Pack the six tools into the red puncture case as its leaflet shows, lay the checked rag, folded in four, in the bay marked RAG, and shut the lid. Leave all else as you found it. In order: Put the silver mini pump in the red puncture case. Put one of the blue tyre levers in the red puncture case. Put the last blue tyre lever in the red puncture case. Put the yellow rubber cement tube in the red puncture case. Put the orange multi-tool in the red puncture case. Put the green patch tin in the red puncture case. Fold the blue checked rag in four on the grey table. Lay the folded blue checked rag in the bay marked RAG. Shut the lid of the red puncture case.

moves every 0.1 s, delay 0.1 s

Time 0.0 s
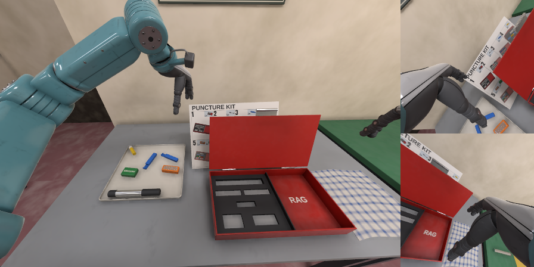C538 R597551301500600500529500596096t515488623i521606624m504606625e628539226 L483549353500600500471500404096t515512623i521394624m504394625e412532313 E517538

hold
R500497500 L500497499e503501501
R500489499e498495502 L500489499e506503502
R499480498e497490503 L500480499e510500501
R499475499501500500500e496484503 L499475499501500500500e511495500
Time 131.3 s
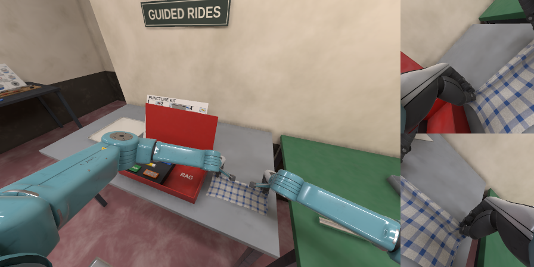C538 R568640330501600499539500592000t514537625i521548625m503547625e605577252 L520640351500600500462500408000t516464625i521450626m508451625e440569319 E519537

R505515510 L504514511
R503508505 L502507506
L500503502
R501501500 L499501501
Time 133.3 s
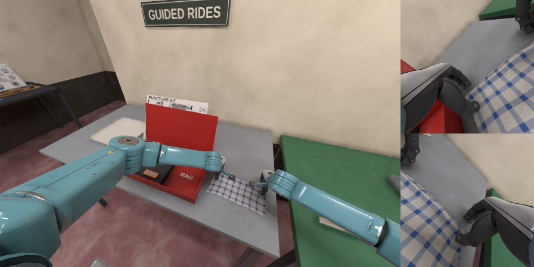C538 R570645334501600500539500592041t515519625i521575626m504575625e602579254 L521645355500600501462501408045t515483625i521423626m504423625e444572317 E519537

R501490499 L501490500500501500500
R502482498 L501482499500503500500
R505471495 L503475496500508500500
R510463491 L506473494500514500500e492480507
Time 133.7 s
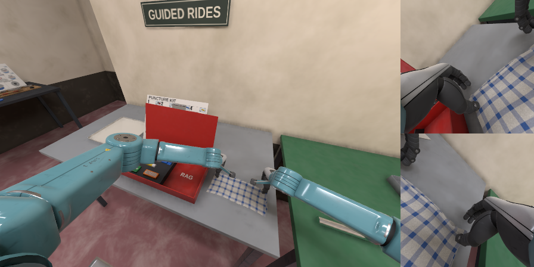C538 R570639334501600500539500592041t515519625i521575626m504575625e604577253 L522639354500600501459501409045t515483625i521423626m504423625e442570318 E519537

R517462483 L508477493500517500500
R523465476500499500500 L508483492500518500500
R522470468503497499500 L508489492500518500500
R517474461506493498500 L508492492500518500500
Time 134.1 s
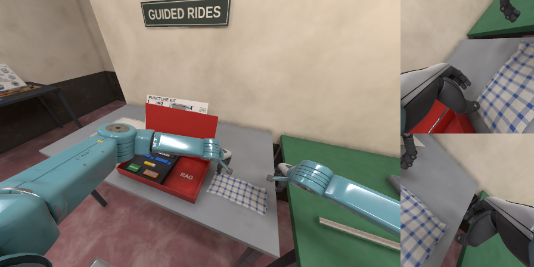C538 R579622324501600503537497593041t515519625i521575626m504575625e616568243 L525630351500600501435501424045t515483625i521423626m504423625e439562321 E519537

R510478457508490497500 L508494491499518500500
R504481456510488497500 L508494492499518500500
R500485459510488498500 L508496492500518500500
R498488464510489498500 L508497492500518500500
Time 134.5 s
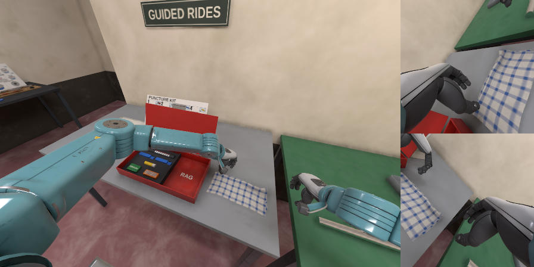C538 R582614308504599516523484596041t515519625i521575626m504575625e624564227 L528628348500600501419501442045t515483625i521423626m504423625e439560321 E519537

R497492472508491499500 L507498493500517500500e505492502
R497494479505493500500e502499468 L507499494500515500500e506492502
R497495485504494500500e498512470 L506500494500515500500
R498497488504495500500e494519472 L507500493500516500500
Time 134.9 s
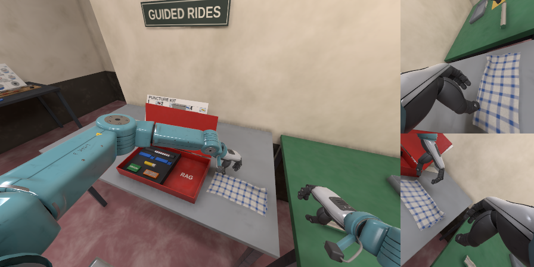C538 R580610296502596527510472596041t515519625i521575626m504575625e627563206 L532627344501600501406501466045t515483625i521423626m504423625e441557322 E519537

R500499491503497500500e494518476 L508501492500517500500
R501500495e495510488 L509501492500518500500
R501500499 L508503492500519500500
L507504492500519500500
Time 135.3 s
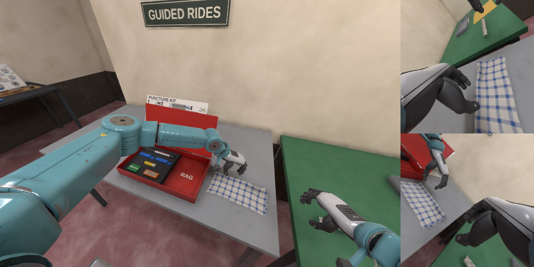C538 R580610294502595530507470595041t515519625i521575626m504575625e626567200 L535627341501600500401501488045t515483625i521423626m504423625e444558322 E519537

L507505492500518500500
L508505492500518500500
L508507492500518500500
L508509493500518500500
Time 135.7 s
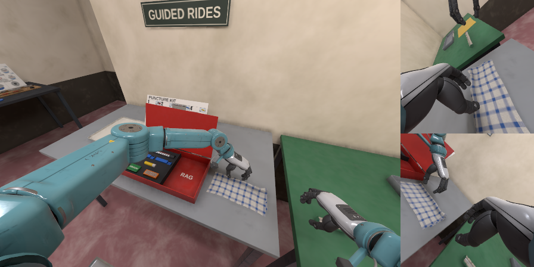C538 R580610294502595530507470595041t515519625i521575626m504575625e626567200 L538629338501600500401501515045t515483625i521423626m504423625e449563320 E519537

L507512494500516500500
L506514494500513500500
L504515496501509500500
L502514498501505500500
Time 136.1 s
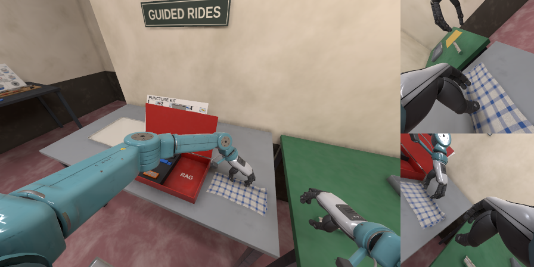C538 R580610294502595530507470595041t515519625i521575626m504575625e625567200 L541635335501600499407501536045t515483625i521423626m504423625e457568317 E519537

L501511499500503500500
L500506499500501500500
hold
hold
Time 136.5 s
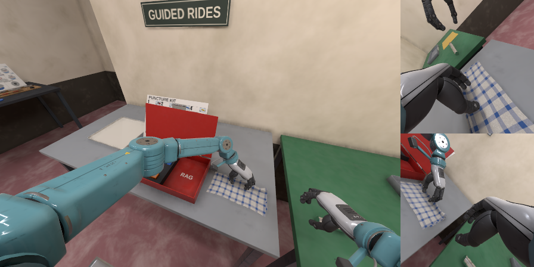C538 R580610294502595530507470595041t515519625i521575626m504575625e625567200 L541638334501600500408501539045t515483625i521423626m504423625e460571315 E519537

hold
L501507500
L502514500
L503516499
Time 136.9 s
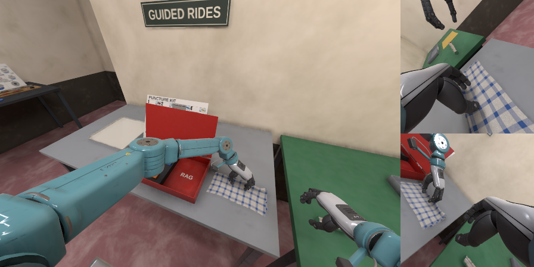C538 R580610294502595530507470595041t515519625i521575626m504575625e626567200 L542641334501600500408501539045t515483625i521423626m504423625e461573314 E519537

L502514499
L501511499
L500509500
L500505500
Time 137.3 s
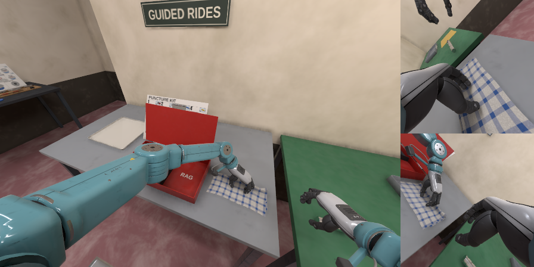C538 R580610294502595530507470595041t515519625i521575626m504575625e626567200 L542646334501600500408501539045t515483625i521423626m504423625e463575313 E519537

L500503500
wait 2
Lt500497500i500504500m500502500
L499502500499500499500t500495500i500506500m500505500
hold
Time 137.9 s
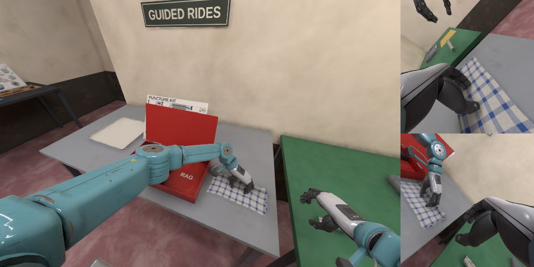C538 R580610294502595530507470595041t515519625i521575626m504575625e626567200 L542647334501600500408501539045t515484625i521424626m504424625e464575312 E519537

L500502500500500501500t500495500i500506500m500505500
L501502500501500502500t500495500i500506500m500505500
L500502500501500502500t500495500i500506500m500505500
Lt500495500i500507500m500505500
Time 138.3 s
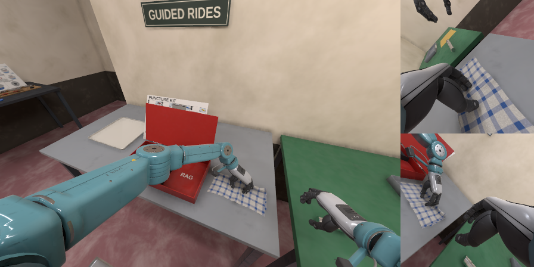C538 R580610294502595530507470595041t515519625i521575626m504575625e626567200 L543646334500600500408500539033t515479625i521431626m504430625e464575312 E519537

L498502500500500499500t500495499i500507499m500505500
L498502500499500498500t500495499i500507499m500505500
L499502501499500498500t500495500i500506500m500505500
Lm500505500
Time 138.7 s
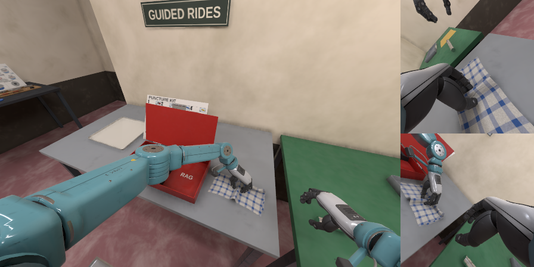C538 R580610294502595530507470595041t515519625i521575626m504575625e626567200 L542647334501600500408501539021t515473624i521439625m504437625e464576312 E519537

L500502500501500502500t500497500i500505500m500505500
L500502499501500503500t500495500i500506500m500505500
L500502499501500503500t500495500i500506500m500505500e503495502
L499502500500500501500t500495500i500506499m500505500
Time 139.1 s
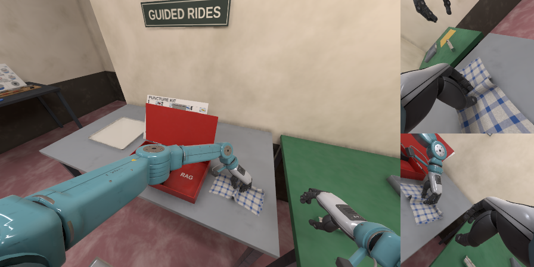C538 R580610294502595530507470595041t515519625i521575626m504575625e626567200 L543646334500600500408500539012t515470624i521445626m504443625e464575312 E519537

L498502501499500499500t500495500i500507498m500505500
L498502501499500498500t500494500m500505500
Lt500493500m500505500
Lt500498499m500506499
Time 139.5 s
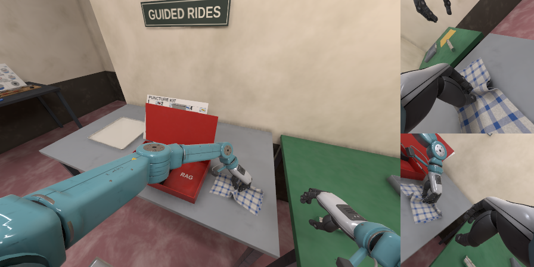C538 R580609294502595530507470595041t515519625i521575626m504575625e626567200 L543646334501600500408501539002t515466625i522450625m504448626e464574312 E519537

L499502500t501485495i499508497m500505497
L499498500t503472489i498517493m501509495
L499493500t504463483i497522489m501511493
L499487500
